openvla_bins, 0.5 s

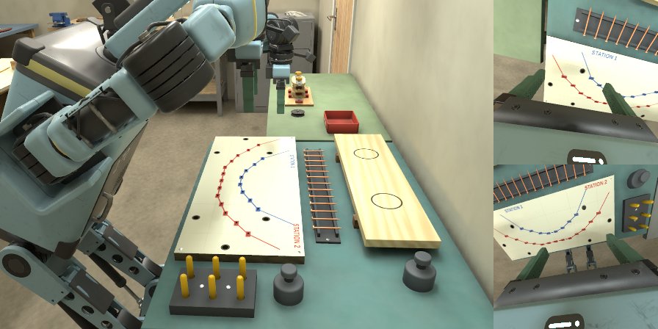R 9 -143 871, 3 89 45, -8 45 -89, 110. L 102 -185 1232, 2 89 45, -7 45 -89, 110. Base. Camera 1406, -2 -89 -45

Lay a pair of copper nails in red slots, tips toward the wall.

162 159 162 128 128 128 90 152 151 136 128 128 128 83 128 128 128
